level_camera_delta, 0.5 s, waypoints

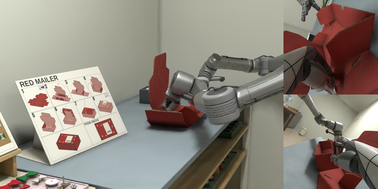R 283 443 1933, -21 86 -47, -35 -52 -78, 58, tips 26 88 116, 37 157 100, 6 167 108, -25 160 101. L 94 464 1696, -49 86 12, -23 1 -97, 0, tips 18 -41 121, 20 -55 122, 7 -48 68, -11 -46 60. Camera 1259, 0 21 98, 100 0 0

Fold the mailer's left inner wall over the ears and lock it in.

R474553509500500500501t500500500i500500500m500503496r500499500 L499511499499500499500t502480492i504518488m500500500r500501501
